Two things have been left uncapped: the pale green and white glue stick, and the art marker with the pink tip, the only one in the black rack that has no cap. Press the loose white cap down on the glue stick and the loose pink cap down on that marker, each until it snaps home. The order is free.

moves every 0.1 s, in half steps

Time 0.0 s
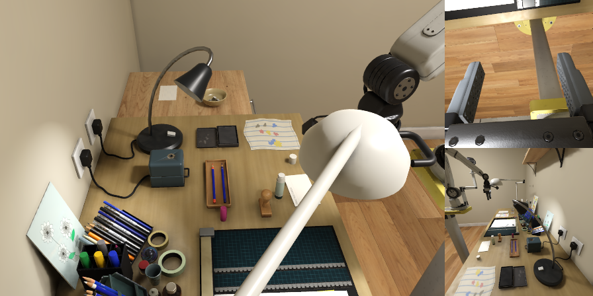C539 R558609362500600500495500600068

R500500500500500500470
R506510504499496503500
R519526511500490504500
R522546522500488509500
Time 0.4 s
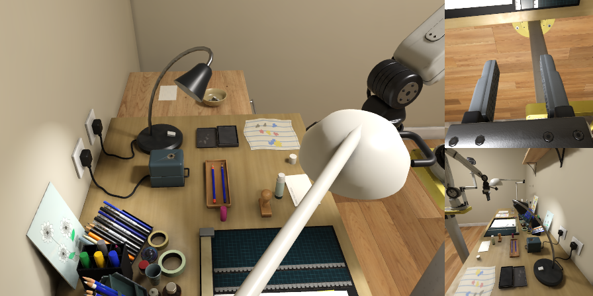C539 R561613363498600500490500600038

R516566537498486514500
R493576553497492517500
R462576563498498519500
R440570568498510519500
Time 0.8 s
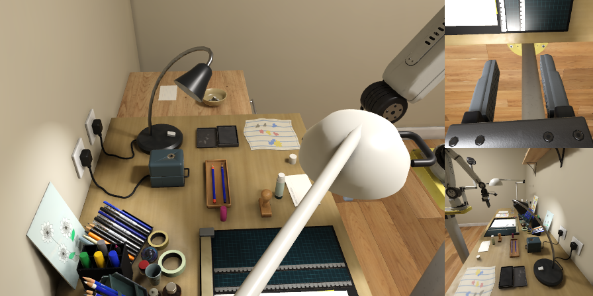C539 R557628374486599498486500599038

R429566569498520519500
R425564569499526521500
R422562568501526520500
R422564568501524520500
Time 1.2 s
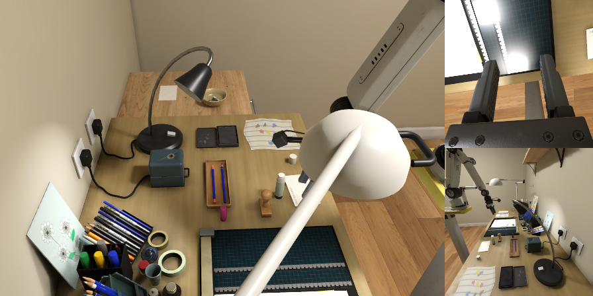C539 R542641388472596501503500600038

R422566568502522521500
R426570566502518521500
R428574562504514521500
R432582556503508519500
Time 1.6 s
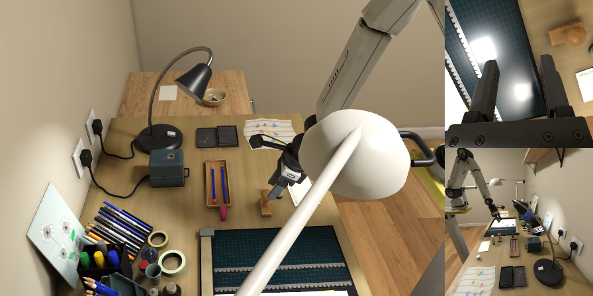C539 R527656401459591506515500599038

R436588547503504519500
R448588535502502517500
R461580521
R472564512502500504500
